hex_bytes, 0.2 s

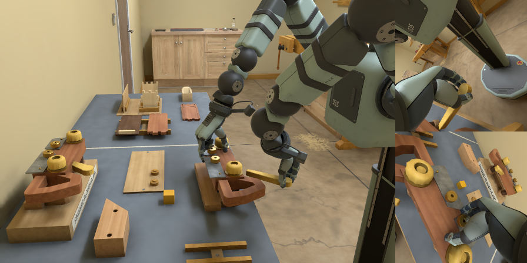R 46 409 857, 21 97 11, -88 24 -41, 37, tips 13 4 104, 12 71 106, 5 36 61, -8 33 55. L 220 423 733, 0 100 1, -66 0 -75, 21, tips 13 -23 104, 18 -57 105, 4 -57 105, -10 -52 102. Base. Camera 1357, 0 37 93, 100 0 0

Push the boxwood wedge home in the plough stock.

800800800800800800BAF80080F8008008008008008008008008008007FC7FE807800800800EBF800800800800800800800800800800800800800800800
